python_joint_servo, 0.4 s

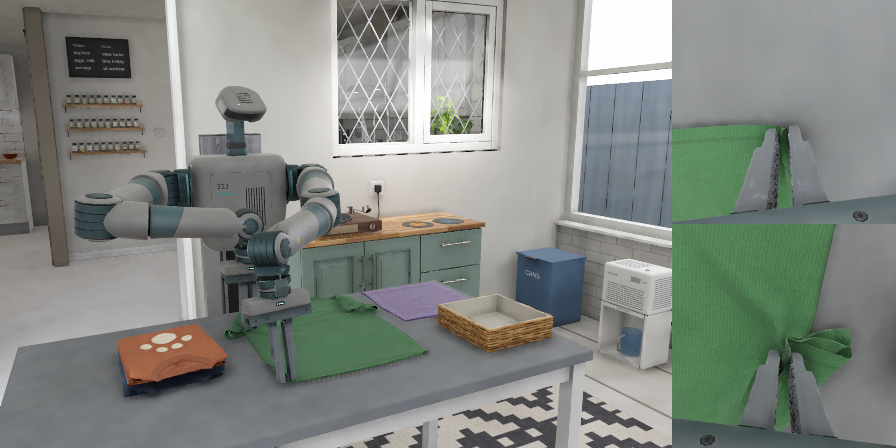R joints 89 23 -96 114 -94 86 -97, 505 -49 17, 0 -3 -100, 15 -99 3, 11. L joints 87 -8 -95 32 84 -82 48, 807 -21 15, 13 7 -99, 14 -99 -5, 11. Torso joints 581. Base. Camera 1800 -228 517, -94 30 -19, 31 95 -1
right.servo_j([1.558, 0.399, -1.682, 1.994, -1.634, 1.500, -1.696])
right.gripper.move(0.011)
left.servo_j([1.524, -0.133, -1.650, 0.557, 1.468, -1.435, 0.840])
left.gripper.move(0.011)
torso.move(0.581)
base.move(0.000, 0.000, 0.000)

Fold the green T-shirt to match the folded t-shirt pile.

right.servo_j([1.556, 0.414, -1.682, 1.999, -1.634, 1.499, -1.706])
right.gripper.move(0.008)
left.servo_j([1.524, -0.111, -1.650, 0.593, 1.465, -1.435, 0.855])
left.gripper.move(0.002)
